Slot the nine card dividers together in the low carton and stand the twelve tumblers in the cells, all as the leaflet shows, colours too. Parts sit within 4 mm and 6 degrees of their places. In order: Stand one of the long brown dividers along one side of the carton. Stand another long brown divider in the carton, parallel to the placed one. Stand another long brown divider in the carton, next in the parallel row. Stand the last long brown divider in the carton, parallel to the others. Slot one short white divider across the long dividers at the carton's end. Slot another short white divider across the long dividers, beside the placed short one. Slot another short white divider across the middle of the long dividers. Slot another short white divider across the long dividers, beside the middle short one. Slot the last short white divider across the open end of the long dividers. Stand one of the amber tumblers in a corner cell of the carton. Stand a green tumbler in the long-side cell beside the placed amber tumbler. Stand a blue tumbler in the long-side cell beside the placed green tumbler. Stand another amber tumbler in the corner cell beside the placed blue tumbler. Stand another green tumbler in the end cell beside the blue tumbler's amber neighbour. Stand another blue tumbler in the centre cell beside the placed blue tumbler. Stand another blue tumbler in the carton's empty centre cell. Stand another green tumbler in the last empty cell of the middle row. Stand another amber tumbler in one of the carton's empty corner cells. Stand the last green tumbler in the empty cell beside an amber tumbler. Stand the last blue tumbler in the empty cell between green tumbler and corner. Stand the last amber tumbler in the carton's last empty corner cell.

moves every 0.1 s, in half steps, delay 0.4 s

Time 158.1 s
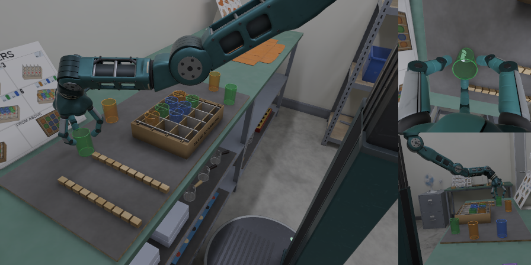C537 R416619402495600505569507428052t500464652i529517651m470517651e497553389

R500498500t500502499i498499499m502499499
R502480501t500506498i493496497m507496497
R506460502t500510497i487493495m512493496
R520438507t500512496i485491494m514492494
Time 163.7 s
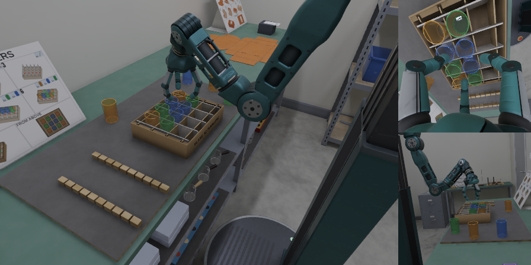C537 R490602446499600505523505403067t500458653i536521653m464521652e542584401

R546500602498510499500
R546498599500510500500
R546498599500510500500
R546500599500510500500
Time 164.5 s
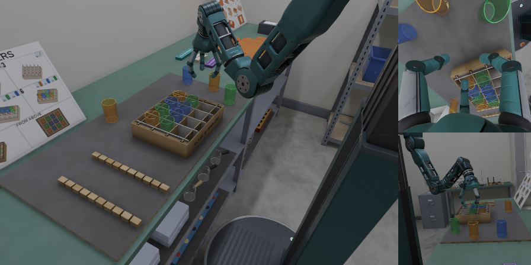C537 R509602489500600501509501400067t500458653i536521653m464521652e543579422

R531530568
R517536540
R506532515503502500500
R499518502
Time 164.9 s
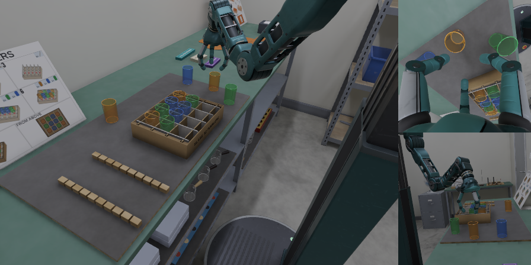C537 R519604511500600500504500400067t500458653i536521653m464521652e545572436

hold
hold
hold
hold
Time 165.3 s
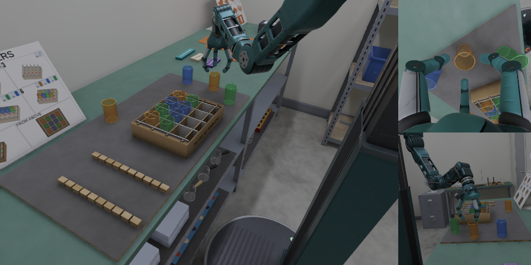C537 R523611518500600500502500400067t500458653i536521653m464521652e546569441

hold
R501500498
hold
R501500498
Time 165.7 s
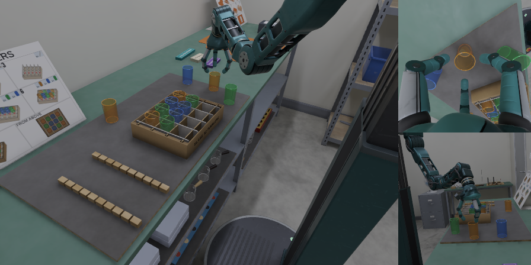C537 R523611518500600500502500400067t500458653i536521653m464521652e546569441

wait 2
R498516499t500503500i497498500m502499500
R500532497t500503499i496498499m504498499
R500536497t500507498i491495498m509495498
R500528500t500504500i497498500m503498500
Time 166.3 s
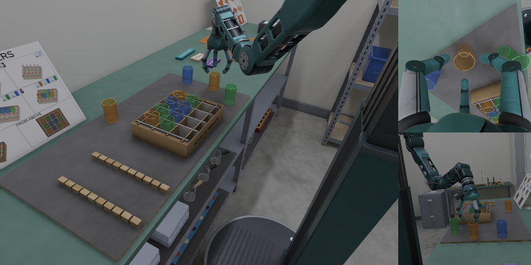C537 R523611518500600500502500400067t500458653i536521653m464521652e547570440

R500520500t500503501i497498501m503498501
R500512500t500503501i497498501m502499501
Rt500504500m503498500
Rt500505500i495497500m504498500
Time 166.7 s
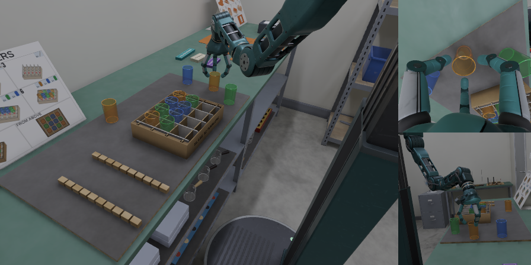C537 R523616518500600500502500400059t500462652i532519652m467519652e547571439

Rt500505500i495497500m504498500
Rt500499500i499500500m504498500
R501496498t500502499i497498498m502499499
R500480497t500507497i491495496m507496497
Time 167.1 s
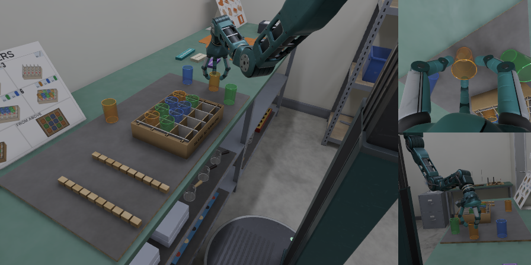C537 R523619518500600500502500400049t500467652i528516653m471517652e547571439

R499460494t500512496i486492494m512493495
R496436479t500512497i486491495m513492495
R493422460498498499500t500511497
R487426433498492499500
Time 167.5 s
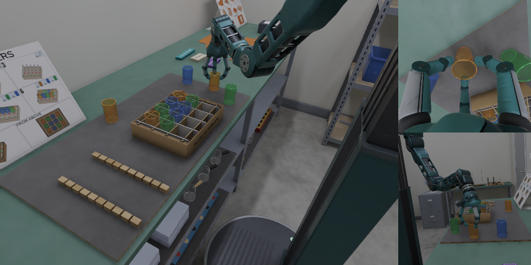C537 R523619517500600500502500400046t500467652i527515652m473516652e547571439

R483440412498486499500
R481460398498484499500
R481476391497482500500
R481488388497482500500
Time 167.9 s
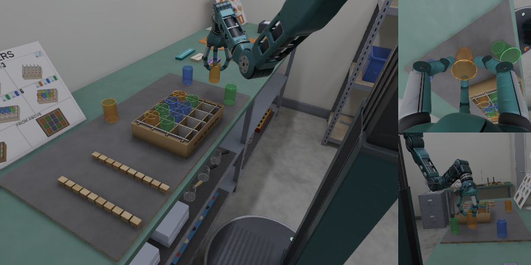C537 R522605512500600501503501400043t500469652i525515652m474515652e546571438

R481496388498484499500
R479500387498484499500
R479500387497484500500
R482500397497488500500
